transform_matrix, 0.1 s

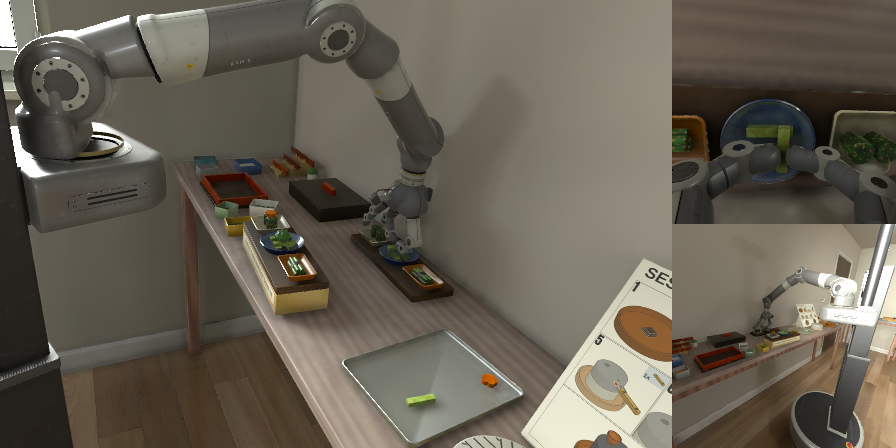R 724 -141 49, 3 9 -100, 36 93 9, 4, tips 0 -15 158, 30 116 163, 0 12 160, -30 118 163. Base. Camera -198 -781 580, 67 62 -40, 70 -70 9
matrix: -0.933 0.358 0.033 0.724 0.360 0.929 0.088 -0.141 0.001 0.094 -0.996 0.049; gripper: 0.004; thumb: 0.000 -0.015 0.158; index: 0.030 0.116 0.163; middle: 0.000 0.012 0.160; ring: -0.030 0.118 0.163
base: 0.000 0.000 0.000

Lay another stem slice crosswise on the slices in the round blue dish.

matrix: -0.933 0.358 0.035 0.724 0.360 0.929 0.087 -0.141 -0.001 0.094 -0.996 0.044; gripper: 0.001; thumb: 0.000 -0.015 0.157; index: 0.030 0.117 0.163; middle: 0.000 0.011 0.159; ring: -0.030 0.120 0.162
